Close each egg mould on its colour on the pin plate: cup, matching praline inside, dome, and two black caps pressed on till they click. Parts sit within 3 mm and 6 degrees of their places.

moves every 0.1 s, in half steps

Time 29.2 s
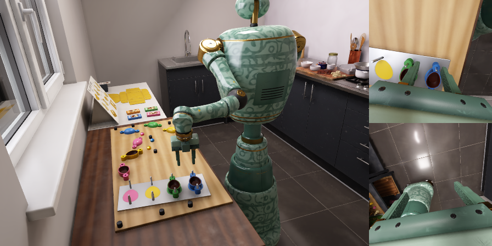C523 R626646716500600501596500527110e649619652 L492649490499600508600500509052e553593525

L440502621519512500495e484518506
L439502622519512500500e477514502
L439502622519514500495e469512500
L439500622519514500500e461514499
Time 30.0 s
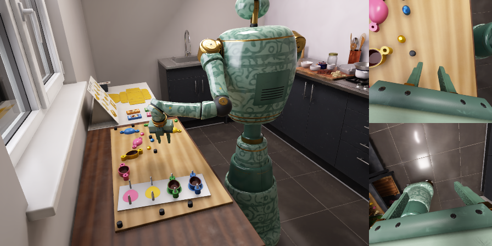C523 R626646716500600501596500527110e649619652 L465649543504594533599500488038e537600525

L440500623518512497500e425522517
L440500621518514497500e418522524
L442506617517514499500e419526534
L445518612515512498500e423530546
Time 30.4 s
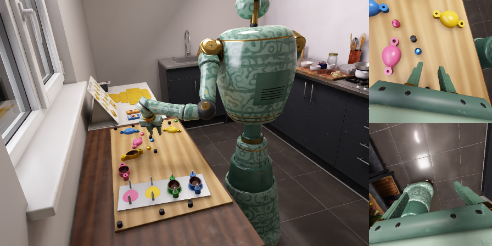C523 R626646716500600501596500527110e649619652 L451650570510589544597500478038e519605531

L455520590514508497500e439528547
L472516556508506498500e464518534
L487510525
L496504507502500501500
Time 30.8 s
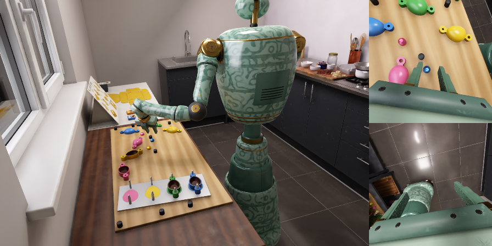C523 R626646716500600501596500527110e649619652 L446653580514587548596499474038e509609538

hold
hold
hold
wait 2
L503500499
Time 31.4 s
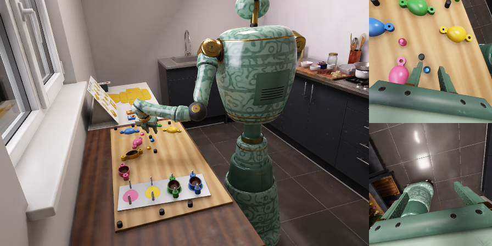C523 R626646716500600501596500527110e649619652 L446653581513586548597500474038e509610538

hold
hold
hold
L495512497
L492524495
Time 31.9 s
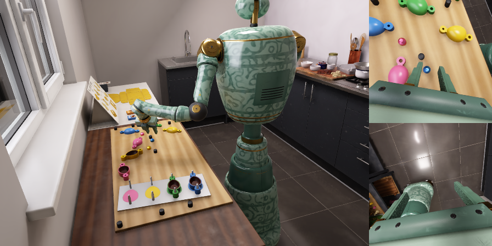C523 R626646716500600501596500527110e649619652 L446654580513586549597500474038e509610539

L493532496
L497536498
L499532497e505516522
L500524500
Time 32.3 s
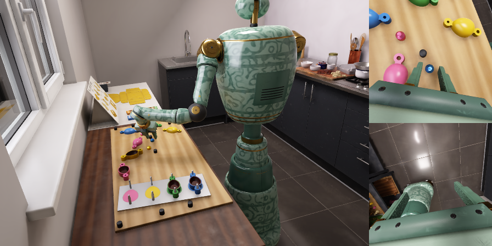C523 R626646716500600501596500527110e649619652 L445662580513586549597500474038e509613543

L500514500
L500506500
hold
hold
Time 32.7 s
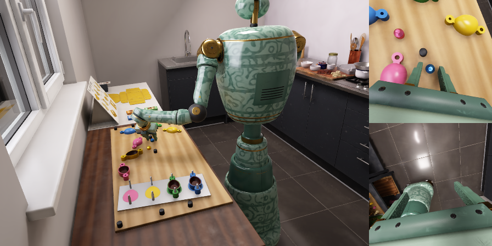C523 R626646716500600501596500527110e649619652 L444664580513586549597500474038e509614544

L500500500499500502481
hold
hold
hold
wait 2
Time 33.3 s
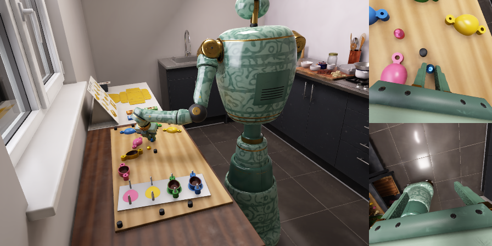C523 R626646716500600501596500527110e649619652 L444664580513587548597500474020e510614544

L501480498501500498500
L503456495501502498500
L511430479500506500500
L522416455500514500500e505452437
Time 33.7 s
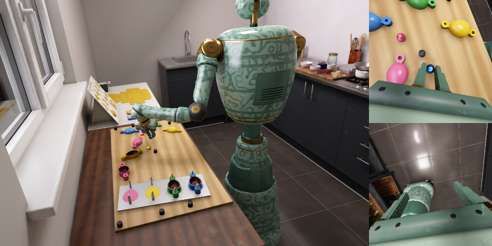C523 R626646716500600501596500527110e649619652 L446655578514587548596500472020e510609538

L543438418501524498500e518450438
L558470387501534498500e534452443
L566490371501538498500e539456449
L568498368501540498500e539460458
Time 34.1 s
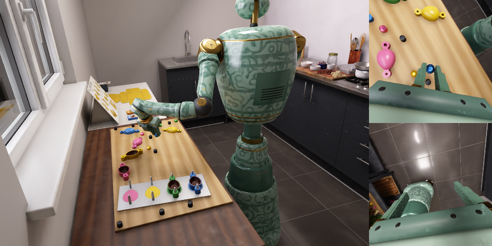C523 R626646716500600501596500527110e649619652 L457646555525587543587500451020e516599525

L569498366501542498500e536464466
L569498366500540500500e533466471
L569500366500540500500e529470476
L570500364498542499500e525472480
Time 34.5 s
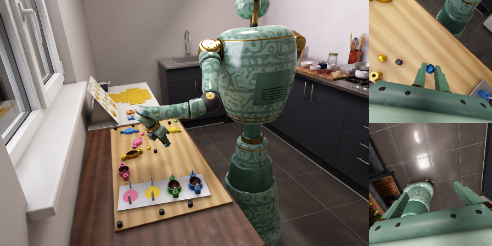C523 R626646716500600501596500527110e649619652 L470646530535587536571501430020e524592519

L570500364498542499500e521472482
L571500365498540499500e517476485
L570500364498540499500e510488492
L569502366498540499500e503498499
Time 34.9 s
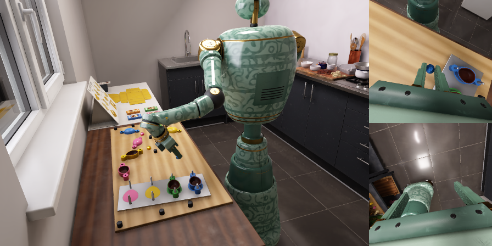C523 R626646716500600501596500527110e649619652 L487646497545587522543501410020e527587516

L567510369498540499500
L564518382498538499500
L547520419498528499500
L526514455497516498500e488510507
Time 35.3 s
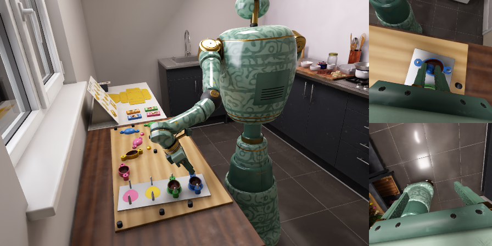C523 R626646716500600501596500527110e648619652 L500649473549587511519501402020e524589517

L513508480e494510506
hold
hold
hold
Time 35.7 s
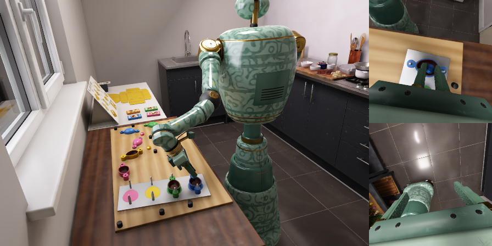C523 R626646716500600501596500527110e649619652 L501650470550586508517500401020e523591518

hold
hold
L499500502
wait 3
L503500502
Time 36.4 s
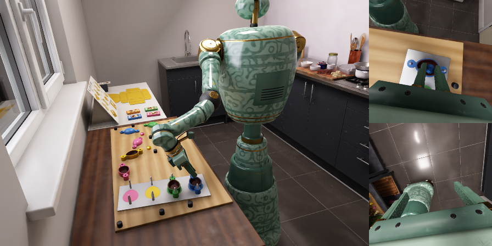C523 R626646716500600501596500527110e649619652 L501650471550586508517499401020e523591518

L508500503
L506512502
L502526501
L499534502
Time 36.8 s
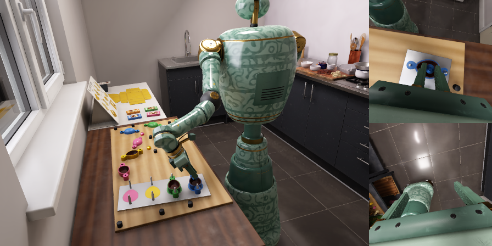C523 R626646716500600501596500527110e649619652 L502653471550586508517499401018e523592519

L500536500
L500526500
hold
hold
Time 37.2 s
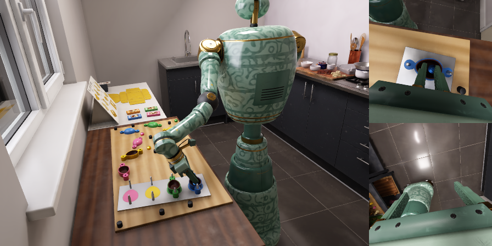C523 R626646716500600501596500527110e649619652 L502659471550586508517499401019e521593519

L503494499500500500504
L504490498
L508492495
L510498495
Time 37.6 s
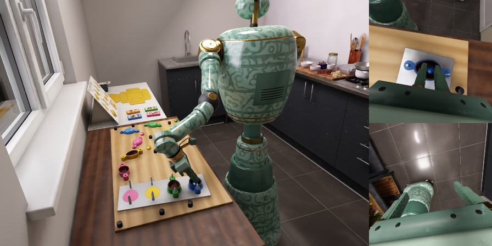C523 R626646716500600501596500527110e649619652 L503658471550586508517499401023e522592519

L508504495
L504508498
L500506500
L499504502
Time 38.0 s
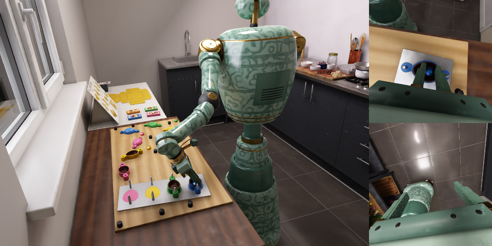C523 R626646716500600501596500527110e649619652 L504659470550586508517499401023e522592519

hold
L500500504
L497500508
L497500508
